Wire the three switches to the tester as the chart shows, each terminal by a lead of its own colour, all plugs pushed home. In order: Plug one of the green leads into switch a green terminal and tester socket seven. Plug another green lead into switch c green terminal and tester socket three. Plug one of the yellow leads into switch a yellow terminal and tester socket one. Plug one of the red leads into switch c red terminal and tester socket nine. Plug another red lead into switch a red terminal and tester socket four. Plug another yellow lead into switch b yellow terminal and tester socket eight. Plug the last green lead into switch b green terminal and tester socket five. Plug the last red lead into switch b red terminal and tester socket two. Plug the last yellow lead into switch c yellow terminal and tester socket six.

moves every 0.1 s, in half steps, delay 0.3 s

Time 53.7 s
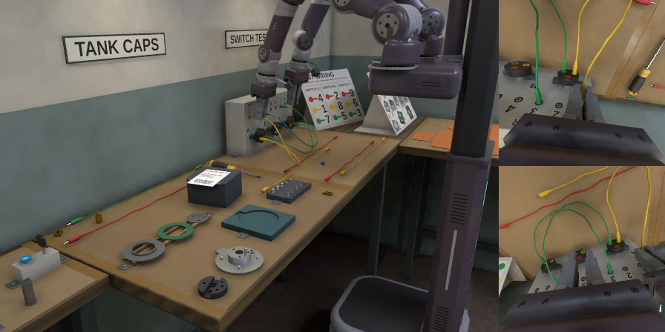C519 R542575634487599511434500425018e588459622 L511583617485598510446500416009e548469584

L490498506
L489498507
L481498512
L474498517
L475498515
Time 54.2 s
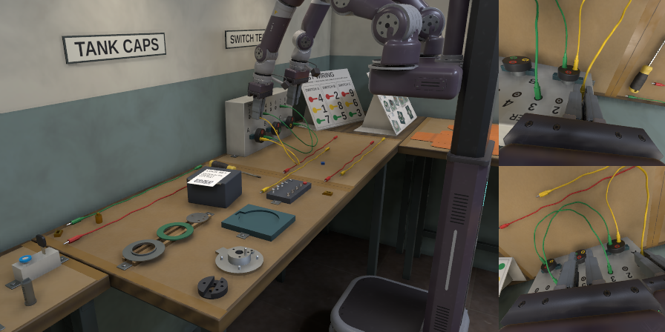C519 R542575634487599511434500425018e588459622 L508583619485598510446500416009e547471584

L478498513
hold
L481498512
L490498506
L500498500
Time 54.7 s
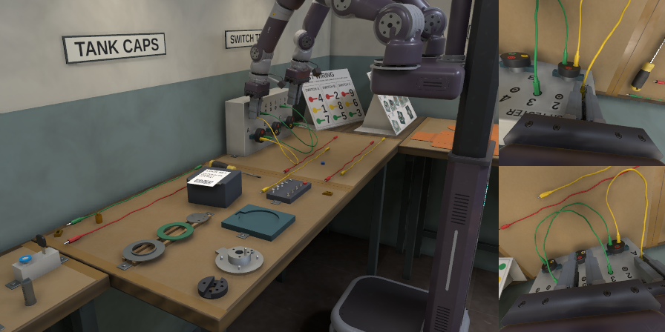C519 R543575633486598511434499425018e588459622 L506583620487599508446500416009e546474585

hold
L503496499
hold
L500496500
L500496500501500503510
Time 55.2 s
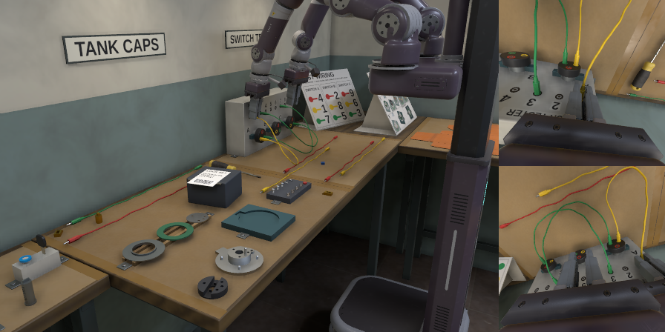C519 R542575634487599511434500425018e588459623 L506584620485598510446500416009e546472585

L500496500501500503508
L504494498500498500500
R503498499500504500500 L510470494500496500500
R504500500500510500500 L515448490500490500500
R516502509502518501500 L520458482500478500500
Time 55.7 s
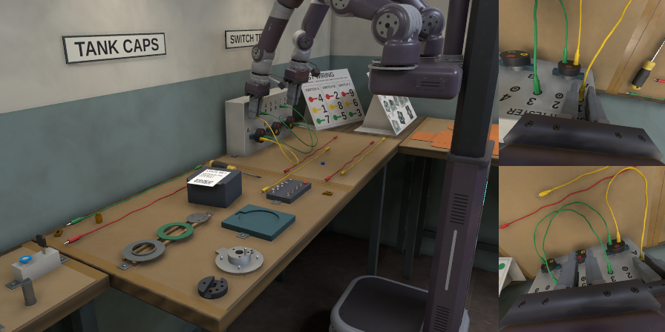C519 R542575634487599511434500425018e588459622 L506583620485598510447500415017e547472585

R527506521502528501500 L523482472500468500500
R535510528500532500500 L522498467498464499500
R542514532500532500500 L520506466498464499500
R542514534500532500500 L521512464500464500500
R545512534500532500500 L525512461500464500500
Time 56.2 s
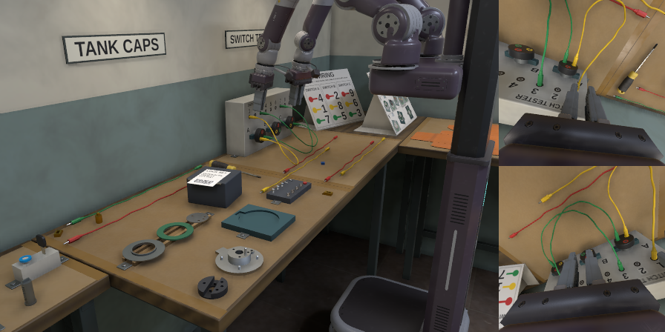C519 R547577638489598514420500440018e589459624 L511575614483598506467500406017e551463582

R547512535500532500500 L525512461500462500500
R547514535500532500500 L523514460500462500500
R547514535500532500500 L523514460498464499500
R547514535500532500500 L522514462498464499500
R545514534502532501500 L522512462500462500500
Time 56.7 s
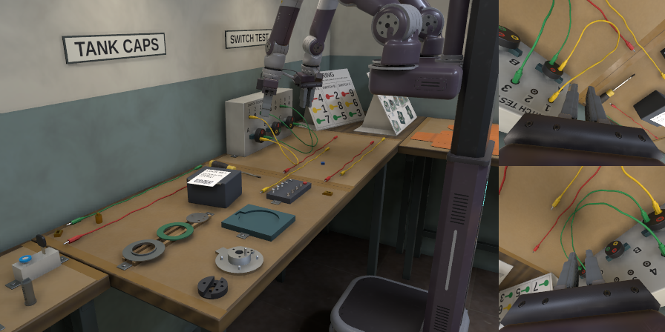C519 R559581647494599516406500467018e591460631 L516579604482598500502500400017e551462581

R545514534502532501500e507508527 L523514460500462500500
R547512535501532498500e508508530 L523514460500462500500e497504498
R547514535501532498500 L522514462500464500500e494506499
R545514534500532500500 L524514463498464499500
R547514535500532500500 L525514461498462499500
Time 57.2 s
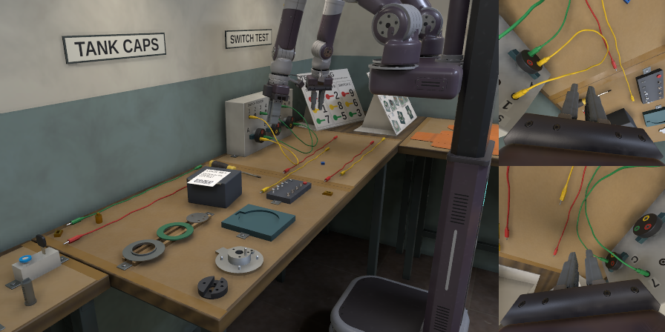C519 R572585657499599517400500498018e594462638 L522584593484598494537500407017e550462579

R545512534502532501500 L523514460499462502500
R546512532502532501500 L523514460499462502500
R546514532501532498500 L525514461500464500500
R545518534501532498500 L525518461500464500500
R540540531500528500500 L523540465500466500500
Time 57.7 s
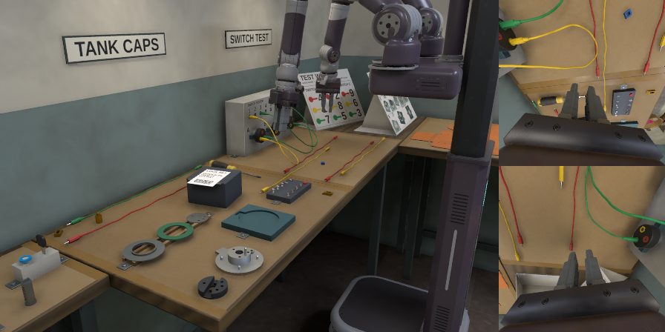C519 R584590667504599517404499529018e601466646 L528588583487598488567500426017e550464578

R534562525500524500500 L517562471500472500500
R521566515500516500500 L511566481500484500500
R509556505502506501500 L505556491500494500500
R503530499 L504532498
R501508498
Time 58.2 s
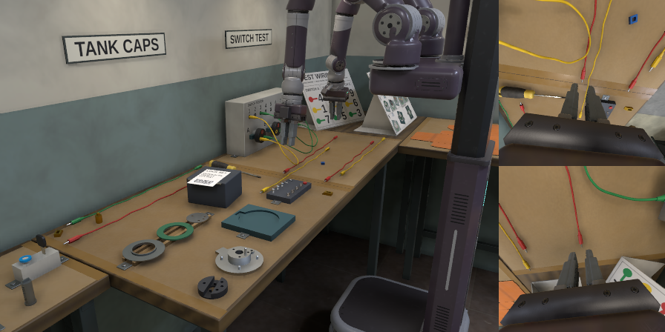C519 R594603674509599514414500551018e604478654 L532601575491598485585500447017e548476575

L501498498
hold
hold
hold
R499498497
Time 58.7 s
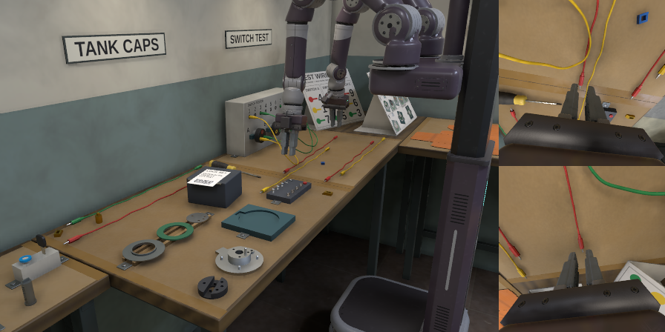C519 R595607675509598515414500552018e604482654 L533605574491598485585500447017e548480575

hold
R500498496
hold
hold
hold
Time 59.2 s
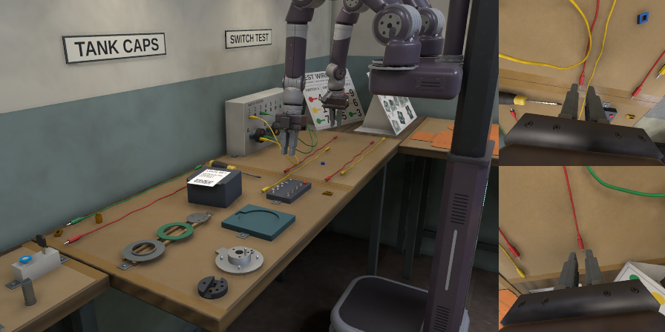C519 R594607674509598515414500552018e604482654 L533605575491598485585500447017e548480575

R502518497 L498520499502498501500
R500538496 L497540498
R499542495501502498500 L495542497500498500500
R500536496 L497536498
R501530498500500500500 L499530497
R501524498 L503524499
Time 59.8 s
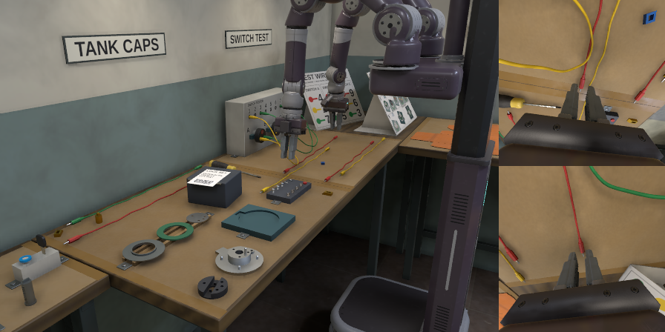C519 R594612674509598515414500552018e603489654 L532611574491598485585500448017e546487575

R501516498 L502514501
R501508498 L500504500
R501506498 L498506499
R501506498 L500510500
L501506498
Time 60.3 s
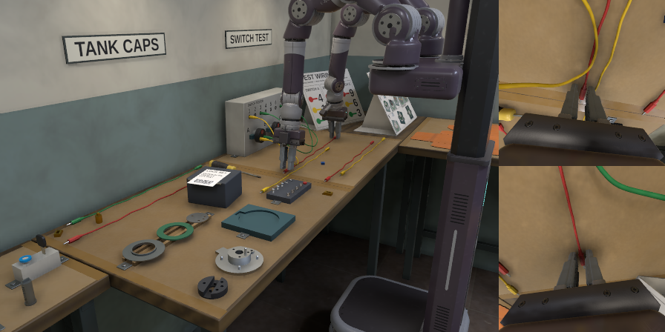C519 R594620673510598515415501552018e602495654 L531618574491598485586500449017e546493576

R501506498
hold
hold
R501506498500500500482 L501502498500500500483
hold
